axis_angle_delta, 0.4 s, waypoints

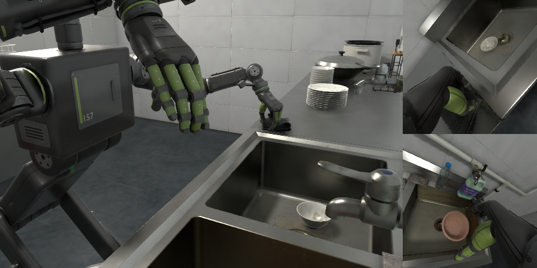R 459 -208 1109, 0 0 -100, 91 -42 0, 96, tips 15 -12 123, 21 106 124, 4 106 125, -13 107 122, -28 104 102. L 384 609 817, -6 3 -100, -95 31 7, 9, tips 15 -29 124, 15 -63 125, 7 -44 74, -10 -40 66, -22 -39 59. Camera 702 -600 1248, -43 83 -35, 89 45 -1

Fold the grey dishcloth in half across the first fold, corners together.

right position: 0.0 0.1 0.0; rotation: 0.04 0.08 1.00 0.4
left position: -0.1 0.0 -0.3; rotation: -0.27 0.78 0.57 0.3; gripper: 0.8; thumb: 0.0 -0.3 0.1; index: 0.0 0.2 0.1; middle: 0.0 0.0 0.0; ring: -0.1 0.0 0.1; little: 0.0 0.0 0.0
